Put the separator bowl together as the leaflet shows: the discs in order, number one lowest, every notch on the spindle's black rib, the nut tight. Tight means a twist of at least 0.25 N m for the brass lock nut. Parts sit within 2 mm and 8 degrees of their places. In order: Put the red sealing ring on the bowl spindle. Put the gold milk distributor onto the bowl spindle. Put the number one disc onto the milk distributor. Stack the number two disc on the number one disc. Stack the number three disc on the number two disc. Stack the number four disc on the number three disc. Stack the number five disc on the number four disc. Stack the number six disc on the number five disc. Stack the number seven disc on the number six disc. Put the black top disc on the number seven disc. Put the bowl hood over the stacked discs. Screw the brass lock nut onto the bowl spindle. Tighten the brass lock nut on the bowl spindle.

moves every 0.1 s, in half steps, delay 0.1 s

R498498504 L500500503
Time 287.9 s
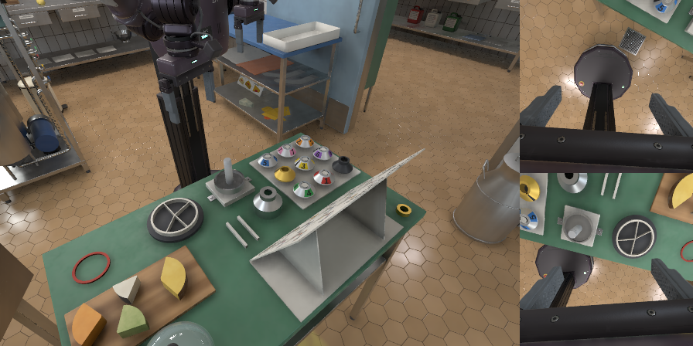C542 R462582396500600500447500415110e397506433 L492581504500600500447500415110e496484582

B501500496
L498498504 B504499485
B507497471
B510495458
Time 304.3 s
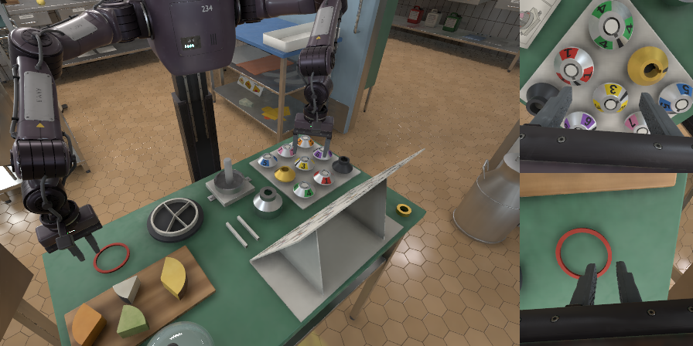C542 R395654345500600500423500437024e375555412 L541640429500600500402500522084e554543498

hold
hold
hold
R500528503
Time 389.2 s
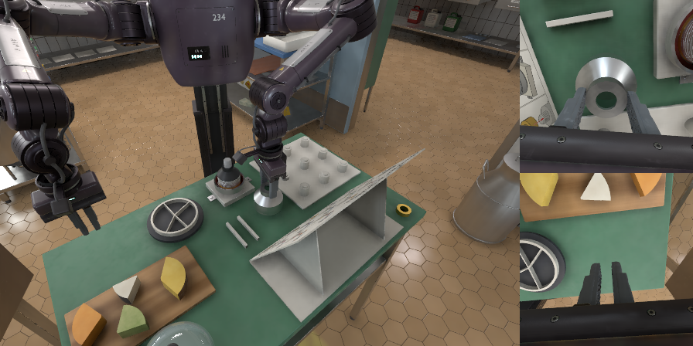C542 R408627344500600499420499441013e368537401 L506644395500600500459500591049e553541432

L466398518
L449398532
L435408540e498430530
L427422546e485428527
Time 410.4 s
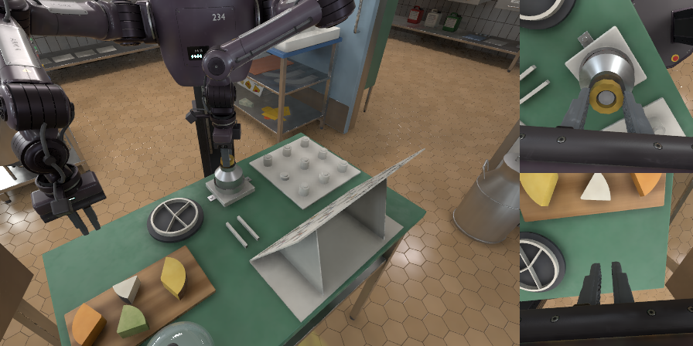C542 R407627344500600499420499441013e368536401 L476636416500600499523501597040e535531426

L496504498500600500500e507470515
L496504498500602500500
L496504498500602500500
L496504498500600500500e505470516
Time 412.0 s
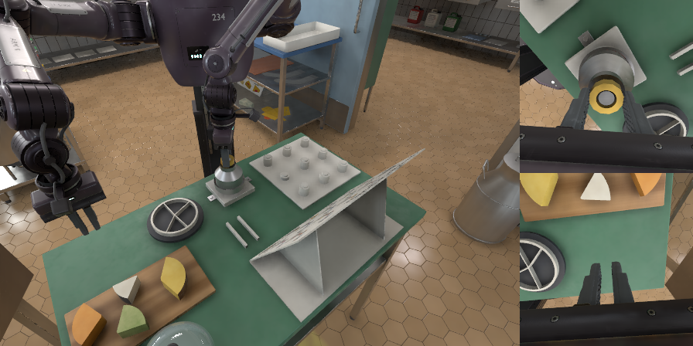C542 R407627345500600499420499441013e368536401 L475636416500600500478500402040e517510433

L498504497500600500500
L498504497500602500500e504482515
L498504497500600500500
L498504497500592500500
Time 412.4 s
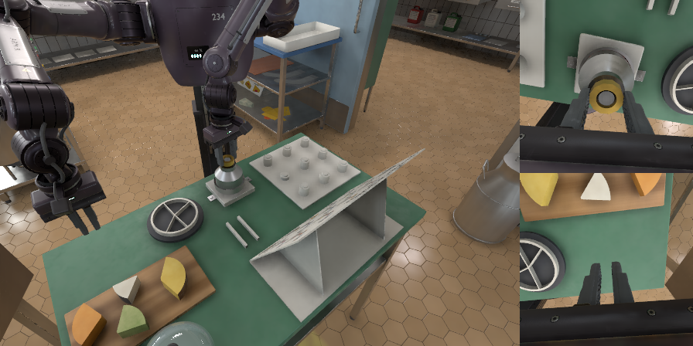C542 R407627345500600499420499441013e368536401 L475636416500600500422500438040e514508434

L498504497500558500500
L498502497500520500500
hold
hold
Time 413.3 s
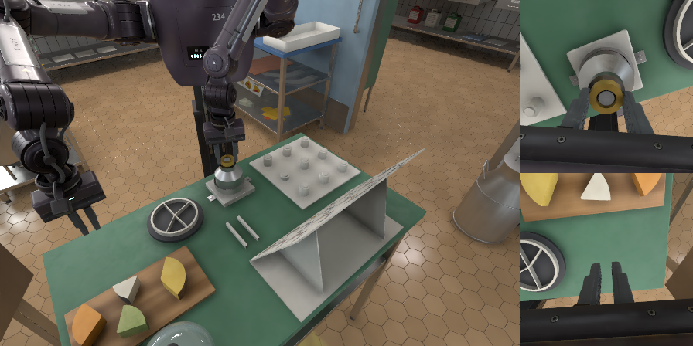C542 R407627344500600499420499441013e368536401 L475636416500600500402500479047e511506436

hold
L499504496500474500500
L499504496500432500500
L499504496500406500500
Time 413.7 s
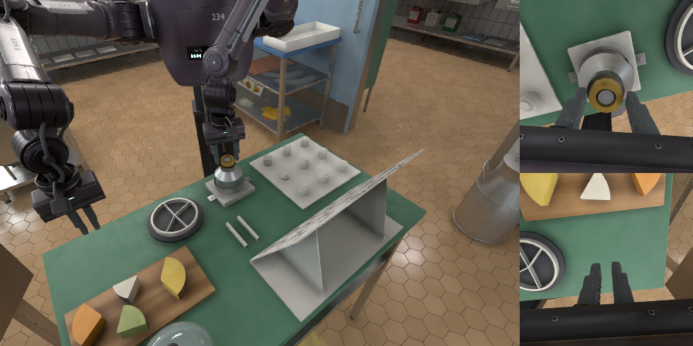C542 R407627345500600499420499441013e368536401 L475636416500600500407500464049e512506435

L499504496500398500500
L499504496500396500500
L498504497502396499500e544512499
L498502497502396499500
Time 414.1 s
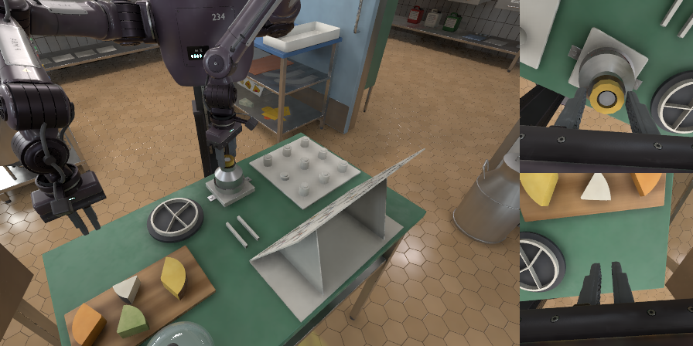C542 R407627344500600499420499441013e368536401 L475637416500600501470501405049e520512432

L498502497500396500500
L498504497500396500500
L499504496500396500500e538514501
L499504496500396500500
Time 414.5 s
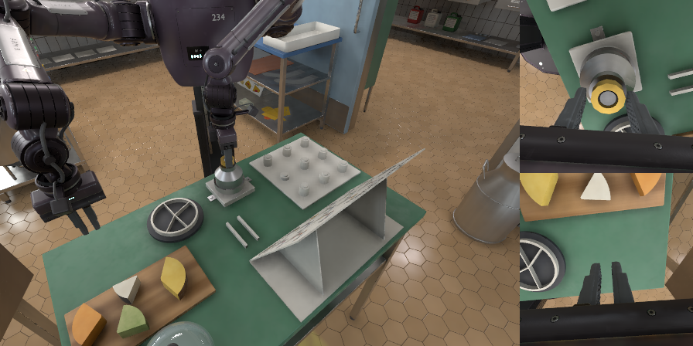C542 R407627345500600499420499441013e368536401 L475636416499600500548501412049e526517430

L498504497500396500500
L498504497502396499500
L498502494502398499500e535516503
L498502494500396500500
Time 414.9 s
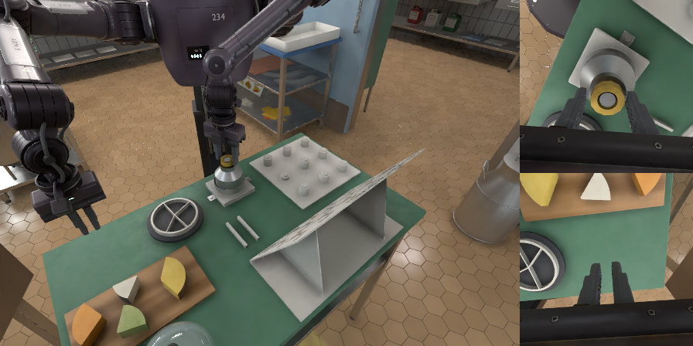C542 R407627345500600499420499441013e368536401 L475636416499600500596501473049e531523428

L499504496499396498500
L498504497500396500500e534518504
L498504497500396500500
L498504497502396499500
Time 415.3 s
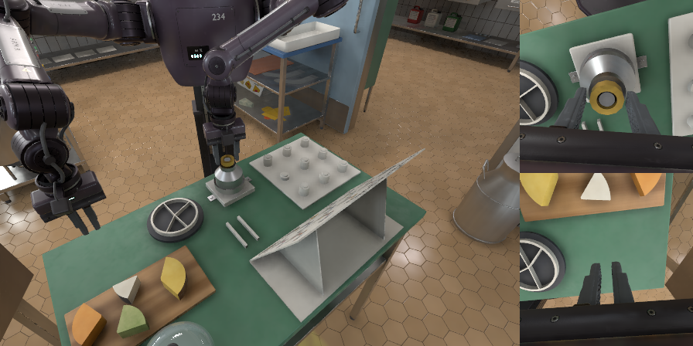C542 R407627345500600499420499441013e368536401 L475636416499600499591501542049e534527427

L499502496502396499500e532518506
L499502496500398500500
L498504497500398500500
L498504497500396500500e530518507
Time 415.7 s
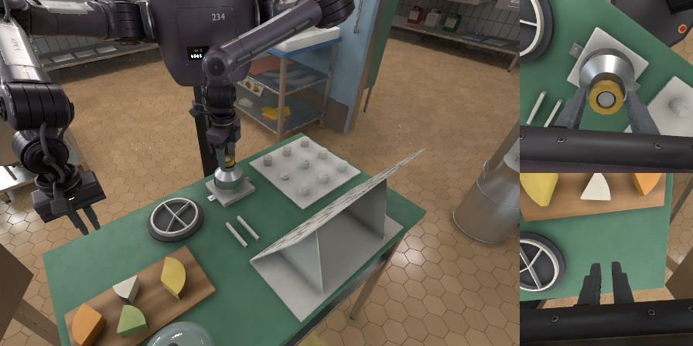C542 R407627345500600499420499441013e368536401 L475636416500600499532501595049e537533426

L499504496502396499500
L498504497502396499500
L499504496500396500500e529518508
L499502496500420500500
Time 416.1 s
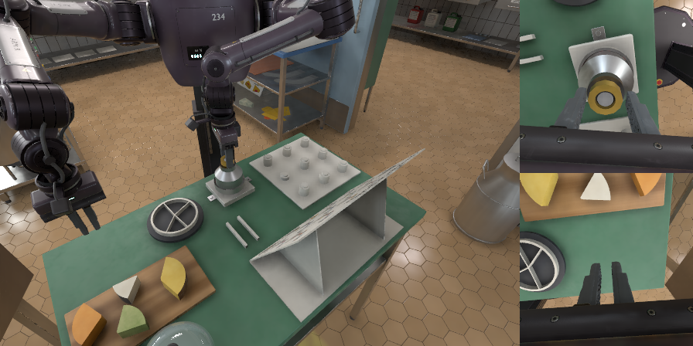C542 R407627345500600499420499441013e368536401 L475637416500600500454501589049e538539425

L498502497500462500500
L498504497
hold
L498504497502502499478
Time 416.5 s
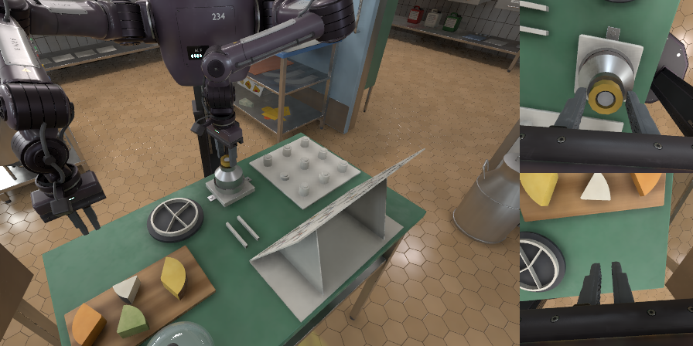C542 R407627345500600499420499441013e368536401 L475637416500600499432501573049e539541425

hold
L499502496500500500500
hold
hold
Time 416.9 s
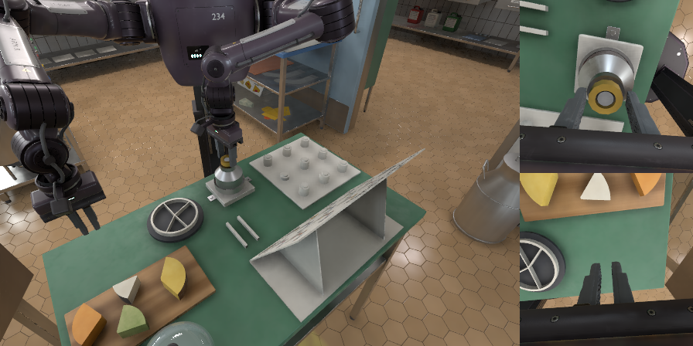C542 R407627345500600499420499441013e368536401 L475636416500600500432501574049e539541425

hold
hold
hold
hold
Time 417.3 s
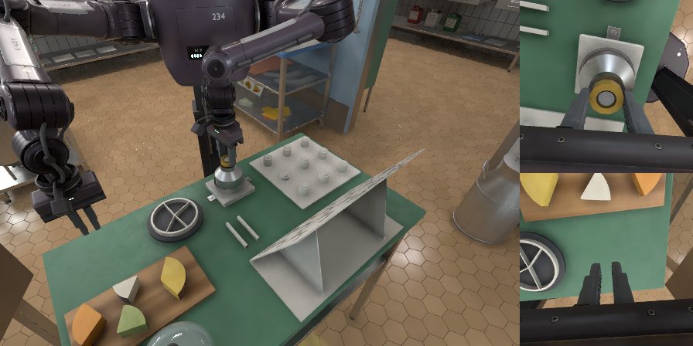C542 R407627344500600499420499441013e368536401 L476636416501600499432501574040e539541425

hold
L496504498500524500500
L496504498500568500500e517480512
L496504498500598500500
L496504498500606500500
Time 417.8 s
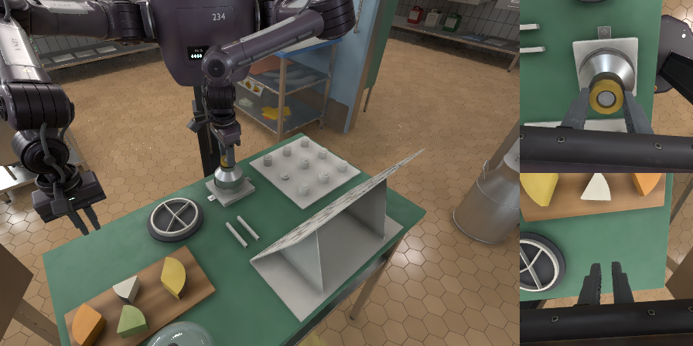C542 R407627344500600499420499441013e368536401 L476636416500600499461501592040e539539425

L496504498502606499500e513470513
L496504498500606500500
L496504498500606500500
L496504498500606500500e508468514
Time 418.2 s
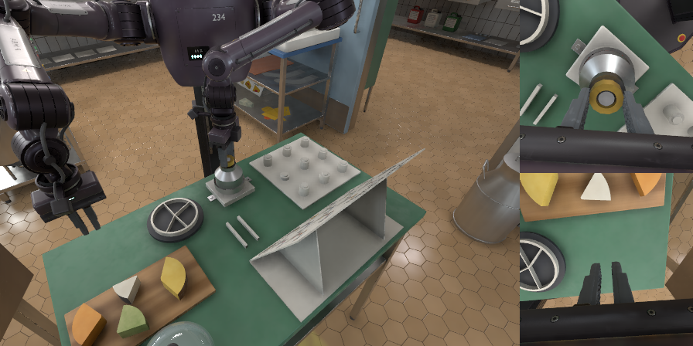C542 R407627344500600499420499441013e368536401 L476637416500600499540501592040e537534426

L496504498500606500500
L496504498500608500500
L496504498500608500500e505468516
L496504498500606500500
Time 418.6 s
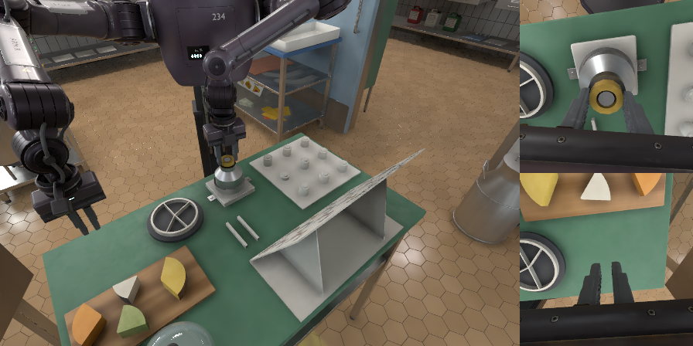C542 R407627344500600499420499441013e368536401 L476637416499600500597501523040e533527427

L496504498500604500500
L496504498500606500500e501466517
L496504498500606500500
L496504498500606500500
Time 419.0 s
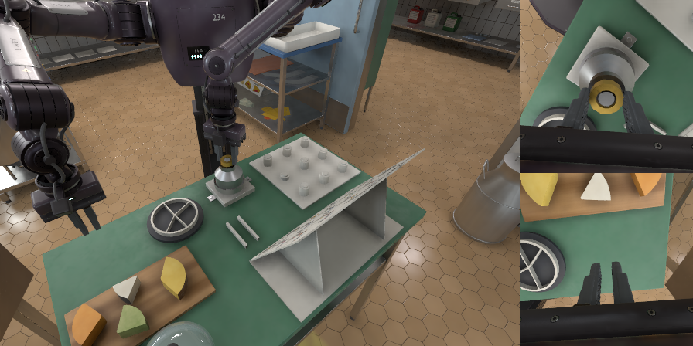C542 R407627344500600499420499441013e368536401 L475637416499600500589501454040e530522428

L497504500500606500500
L497504500500606500500e495464519
L497504500500606500500
L496504498500606500500
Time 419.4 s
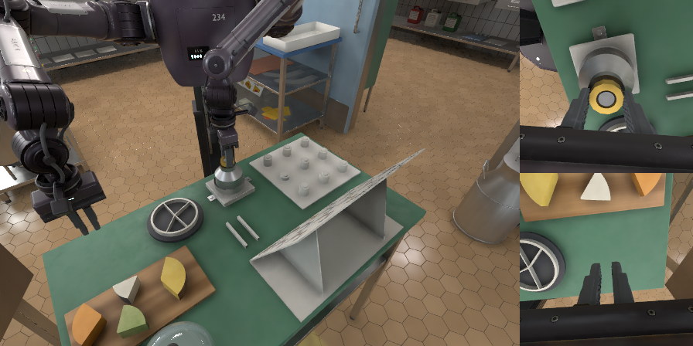C542 R407627344500600499420499441013e368536401 L475637416500600501517501401040e524516430

L496504498500606500500
L496504498500606500500e487464523
L498504497500606500500
L498504497500604500500
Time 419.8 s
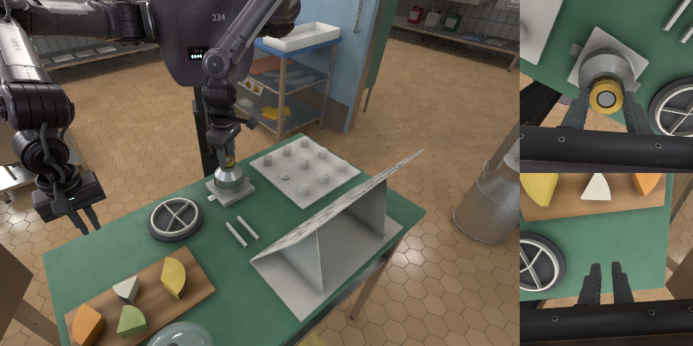C542 R407627345500600499420499441013e368536401 L475637416500600501448501415040e519512432

L498504497500604500500
L498504497500606500500e481468525
L498504497500582500500
L498504497500538500500
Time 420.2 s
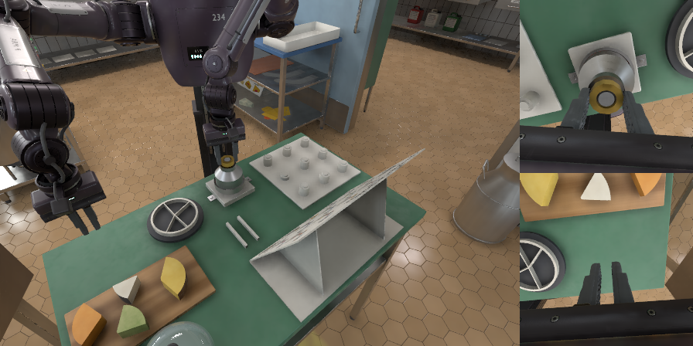C542 R407627345500600499420499441013e368536401 L476637416501600500403501477040e512507435

hold
hold
L498502497500500500510
L498502497500500500509
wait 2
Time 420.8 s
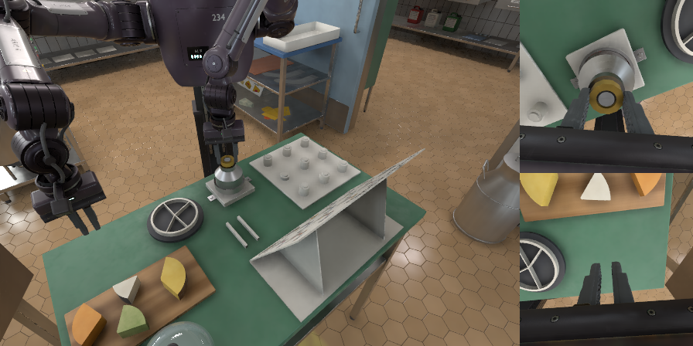C542 R407627344500600499420499441013e368536401 L476637416501600500401501486040e510506436

hold
L499504496
L499504496500492500500
L499504496500456500500
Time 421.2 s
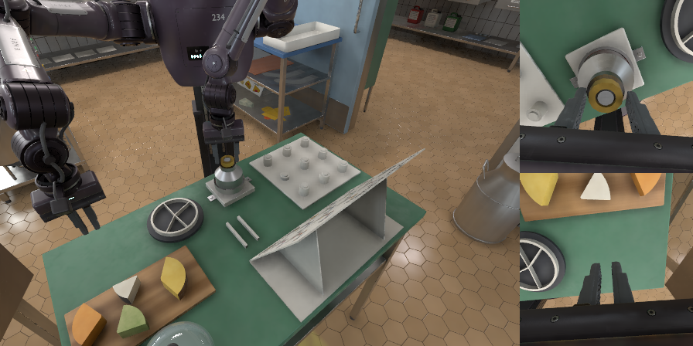C542 R407627345500600499420499441013e368536401 L475637416501600500401501486049e510506436

L499504496500418500500
L499504496500402500500
L498502497500400500500e545508496
L496502495500398500500
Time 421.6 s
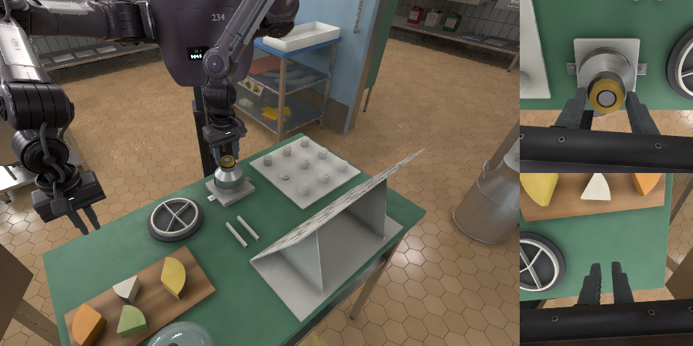C542 R407627345500600499420499441013e368536401 L475637416500600500421500438049e516509433

L498504497500398500500
L498504497500400500500
L499504496500400500500e541512501
L499504496500398500500
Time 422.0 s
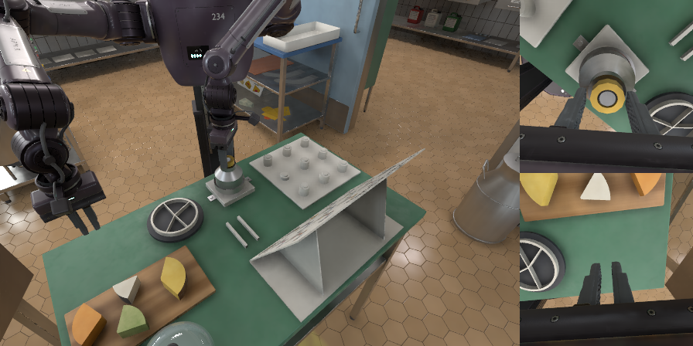C542 R407627345500600499420499441013e368536401 L475637416500600500488500401049e522514431

L498504497502398499500
L499502496502400499500
L499502496500400500500e541514504
L499504496500398500500
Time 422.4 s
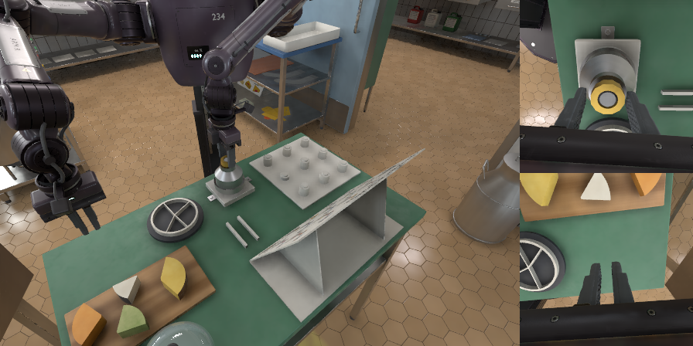C542 R407627345500600499420499441013e368536401 L475637416499600501562501421049e528520429

L498504497500398500500
L496504495500400500500e536516505
L499504496502400499500
L499502496502398499500
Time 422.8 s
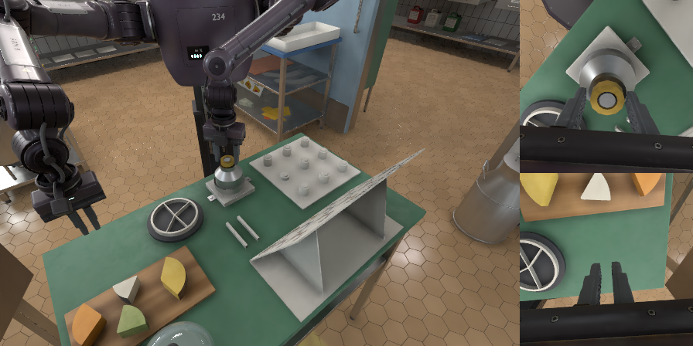C542 R407627344500600499420499441013e368536401 L475637416499600500599501488049e532525427

L499502496499398498500
L498504497500400500500e532516506
L498504497500400500500
L498504497502398499500
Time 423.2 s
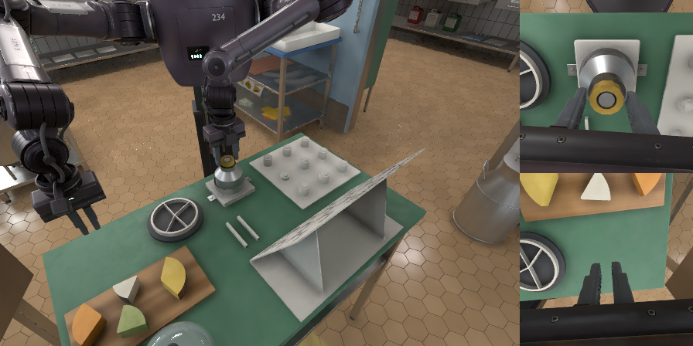C542 R407627345500600499420499441013e368536401 L475637416499600499579501562049e535530426

L498504497500398500500e530518507
L499504496500400500500
L498502497500406500500
L499504496502442499500
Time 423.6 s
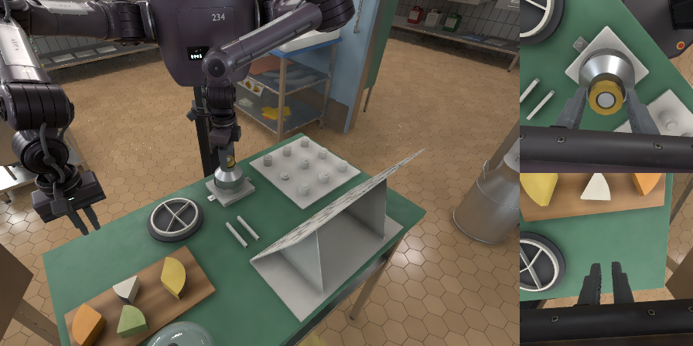C542 R407627345500600499420499441013e368536401 L475637416500600499512501599049e538536425

L499504496502480499500
hold
L498502497500502500478
hold
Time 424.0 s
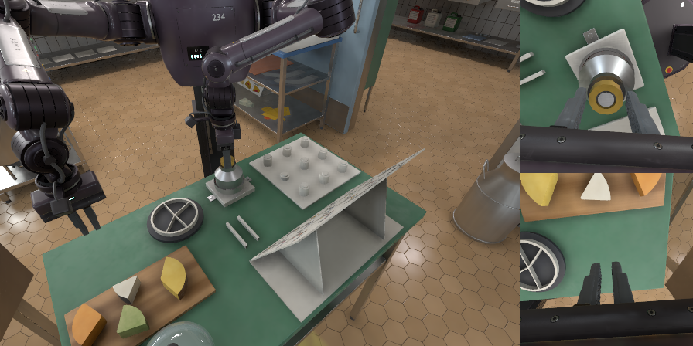C542 R407627344500600499420499441013e368536401 L475637416500600500485500599049e538538425

hold
L498504497
hold
hold
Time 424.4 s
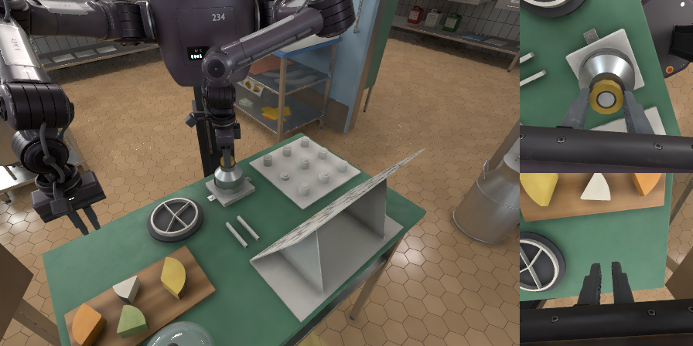C542 R407627344500600499420499441013e368536401 L475637416500600499486501599040e538538425

L498504497500506500500
L498504497500544500500e517480512
L498504497500582500500
L498504497500598500500
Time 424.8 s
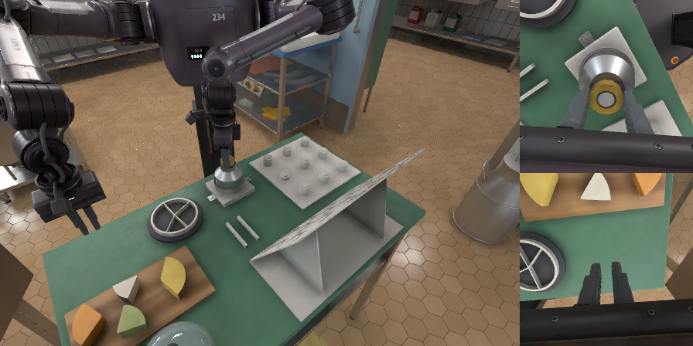C542 R407627345500600499420499441013e368536401 L475637416500600499510501600040e538536425

L498504497500602500500e511472514
L498504497500602500500
L498504497500602500500
L496504498500602500500e507468515
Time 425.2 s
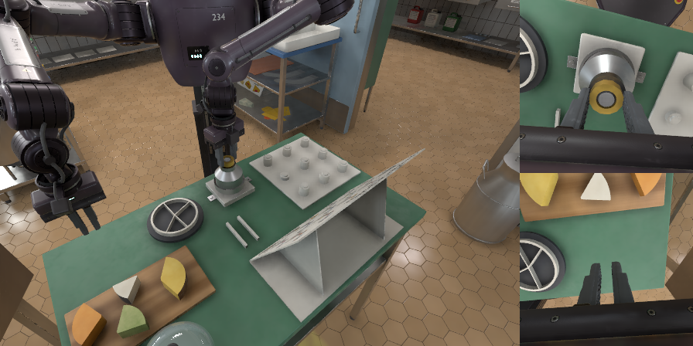C542 R407627345500600499420499441013e368536401 L475637416499600499577501564040e536531426

L496504498500602500500
L496504498500602500500
L496504498500602500500
L496504498500600500500e499466516
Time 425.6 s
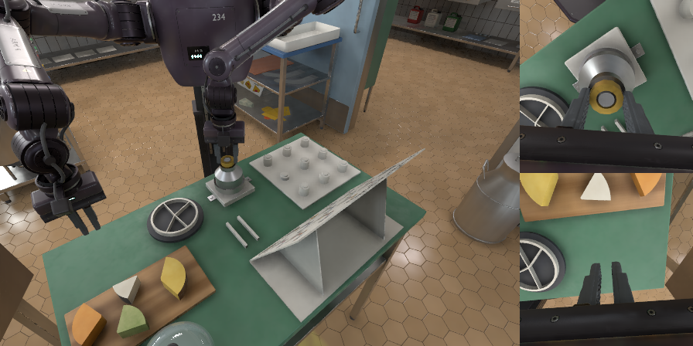C542 R407627344500600499420499441013e368536401 L476637416499600500598501481040e532525427

L496504498500602500500
L496504498500602500500
L496504498500602500500
L496504498500602500500e495466519
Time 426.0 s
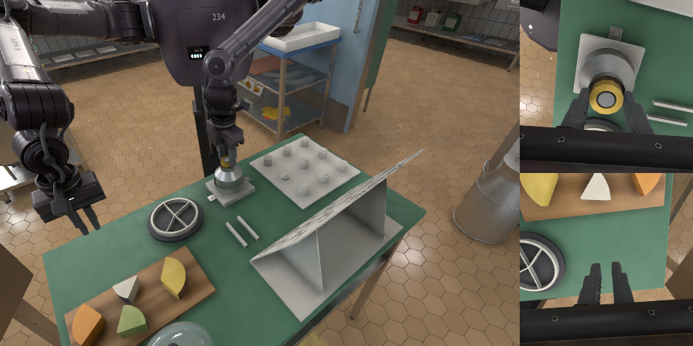C542 R407627344500600499420499441013e368536401 L476637416499600500564501423040e528520428

L496504498500602500500
L496504498500602500500
L496504498500602500500
L496504498500602500500e487466520
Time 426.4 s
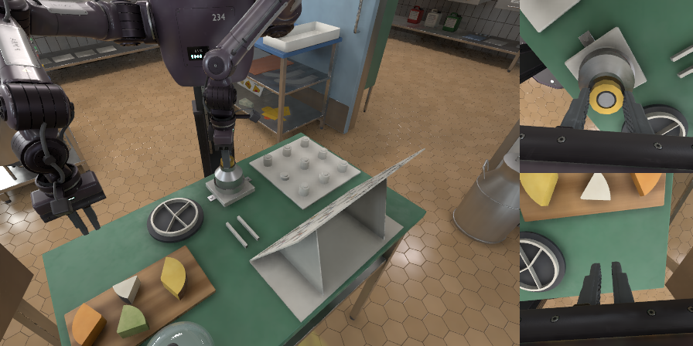C542 R407627345500600499420499441013e368536401 L476637416500600501481501402040e522514431

L496504498500602500500
L496504498500600500500
L496504498500600500500
L496504498500602500500e481468525
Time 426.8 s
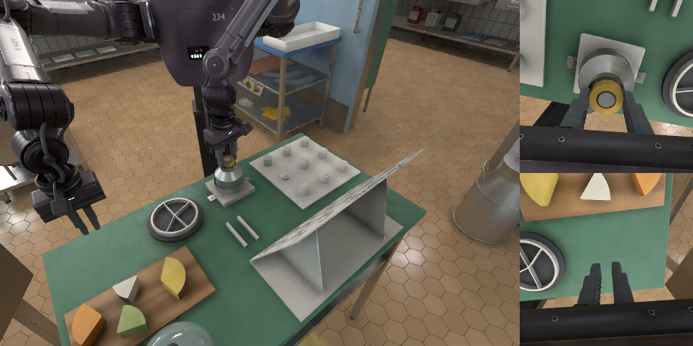C542 R407627344500600499420499441013e368536401 L476637416500600501423501436040e516510433

L496504498500596500500
L496504498500558500500
L496504498500520500500
hold
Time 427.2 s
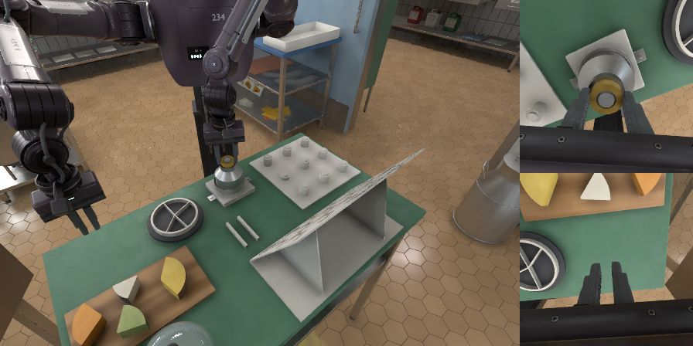C542 R407627345500600499420499441013e368536401 L476637416501600500401501486040e510507435

hold
L496504498500498500510
L496504498500498500509
hold
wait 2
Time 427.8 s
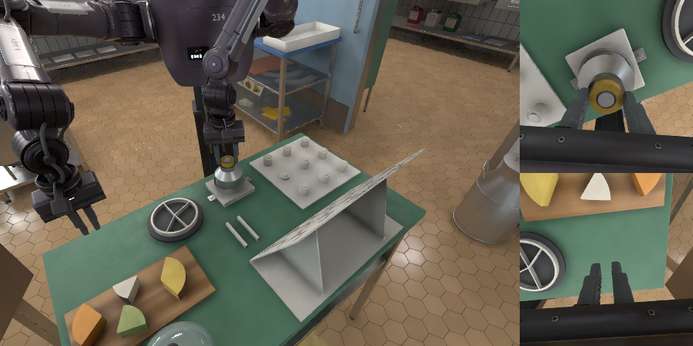C542 R407627345500600499420499441013e368536401 L475637416501600500401501487050e510507435

hold
L501502494500492500500
L499502496500456500500
L498504497500416500500
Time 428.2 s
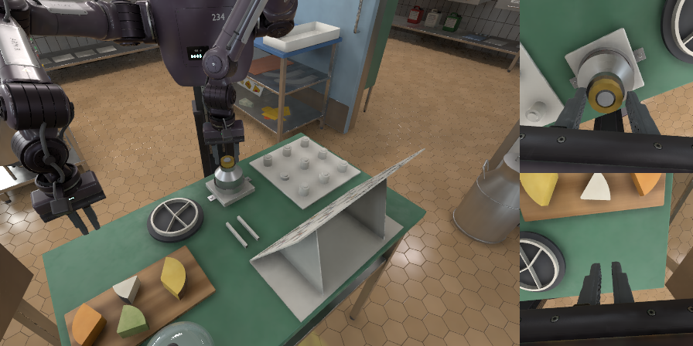C542 R407627345500600499420499441013e368536401 L475637416501600500401501484049e511507435

L499504496500398500500
L499504496500396500500e546508498
L498502497500396500500
L498502497500396500500
